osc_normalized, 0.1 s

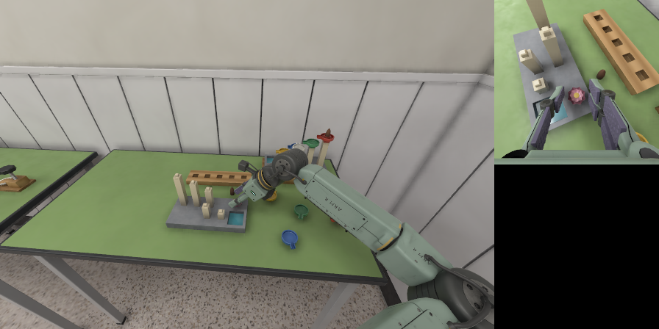R 697 -20 57, 33 53 -78, 84 -54 -1, 42. Base. Camera 243 -8 530, 80 -8 -59, -10 -100 0

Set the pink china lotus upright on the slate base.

[0.005, -0.014, 0.065, 0.000, 0.000, 0.007, 0.29, 0.000, 0.000, 0.000]
